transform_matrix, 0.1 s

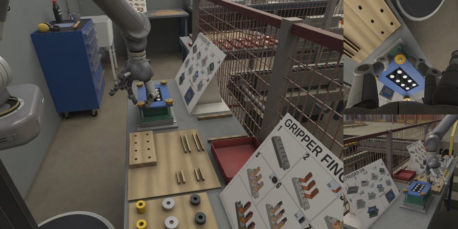R 502 63 991, -3 5 -100, -58 81 6, 38, tips 0 -32 176, 30 125 157, 0 29 178, -30 125 156. Base. Camera 340 -745 1427, 29 80 -53, 93 -36 -4
matrix: -0.810 -0.585 -0.033 0.502 -0.586 0.809 0.045 0.063 0.000 0.056 -0.998 0.991; gripper: 0.038; thumb: 0.000 -0.032 0.176; index: 0.030 0.125 0.157; middle: 0.000 0.029 0.178; ring: -0.030 0.125 0.156
base: 0.000 0.000 0.000

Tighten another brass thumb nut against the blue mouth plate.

matrix: -0.813 -0.581 -0.032 0.502 -0.582 0.812 0.046 0.063 -0.001 0.056 -0.998 0.991; gripper: 0.037; thumb: 0.000 -0.031 0.176
